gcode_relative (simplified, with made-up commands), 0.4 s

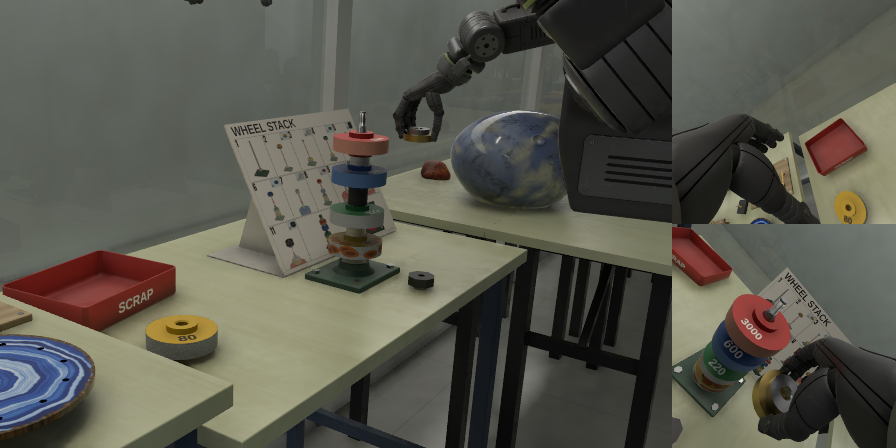R 384 -449 1011, 0 -3 -100, 99 -14 0, 46, tips 13 10 105, 18 69 105, 4 68 105, -11 60 102, -24 64 92. L 566 -52 1225, 0 0 -100, -100 0 0, 81, tips 13 10 103, 18 -89 104, 3 -90 105, -11 -90 102, -24 -88 86. Base. Camera 112 876 1207, 29 -92 -27, -95 -31 5

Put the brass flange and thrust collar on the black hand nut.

T1 G91 G1 X-20.1 Y33.1 Z-79.6 A-0.8 B0.2 C-4.3 S30.8
